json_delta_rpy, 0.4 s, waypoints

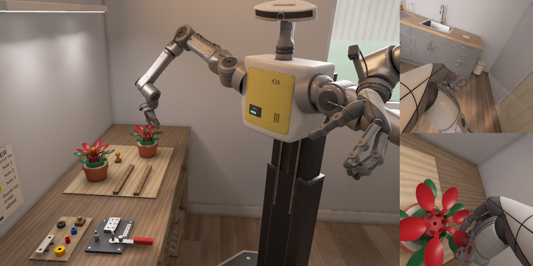R 198 -724 185, -32 14 -94, -7 -99 -13, 18, tips 15 28 136, 27 75 136, 6 48 125, -11 65 131. L 456 451 548, 68 -37 -63, -37 -92 13, 104, tips 9 10 133, 25 -112 135, 6 -113 135, -11 -113 131. Base. Camera 986 729 785, -56 -74 -37, -80 60 2

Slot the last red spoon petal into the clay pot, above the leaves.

{"right": {"position": {"x": 0.9, "y": -0.2, "z": -12.9}, "rotation": {"roll": -0.1, "pitch": 0.1, "yaw": 0.1}, "grip": 0.15, "thumb": {"thumb_x": 0.2, "thumb_y": 2.3, "thumb_z": -0.3}, "index": {"index_x": -0.8, "index_y": -1.2, "index_z": -0.3}, "ring": {"ring_x": 0.1, "ring_y": -0.9, "ring_z": -0.2}}, "left": {"position": {"x": 0.4, "y": -0.2, "z": -0.1}}, "base": {"forward": -0.1, "left": 0.1, "turn_left": 0.0}}
